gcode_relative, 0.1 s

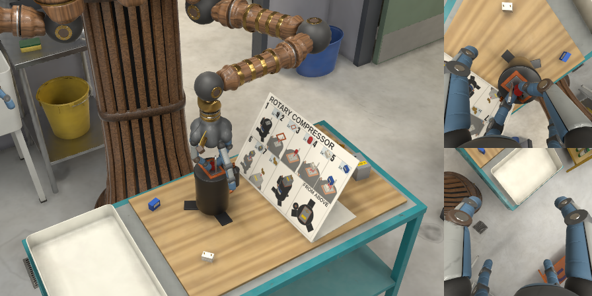R 532 -514 444, 25 13 -96, 37 -93 -3, 195, tips 0 -110 179, 109 0 179, 0 109 179, -109 0 179. L 622 130 206, 2 1 -100, 27 -96 -1, 11, tips 0 15 178, 116 0 177, 0 -16 178, -129 0 171. Base. Camera 1860 -166 1359, -73 19 -65, 26 97 -1

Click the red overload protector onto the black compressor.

T2 G91 G1 X0.2 Y-0.3 Z-3.9 A0.0 B0.0 C0.0 S0.4
